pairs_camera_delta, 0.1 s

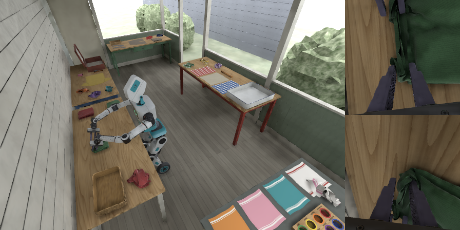R -951 319 1986, -11 99 8, 83 5 56, 26. L -891 390 1897, -48 59 65, 83 5 56, 26. Base. Camera 1506, -5 -77 -64

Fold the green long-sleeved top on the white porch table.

R: position x=-2 y=+1 z=-1 | L: position x=-3 y=+0 z=-1 | base forward=+0 left=+0 turn_left=+0.0
